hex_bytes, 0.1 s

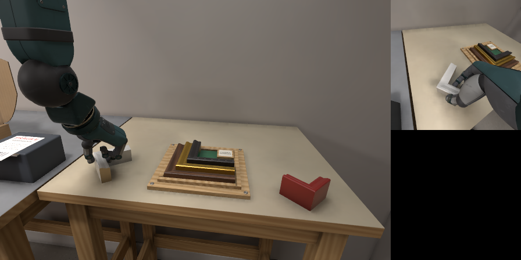R -221 257 459, -43 86 27, 82 25 51, 13, tips 15 27 124, 15 66 126, 7 43 74. Camera 296, 1 36 93, 100 -2 0

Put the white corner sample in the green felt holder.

800800800800800800F0E8018168018007DD801800800800
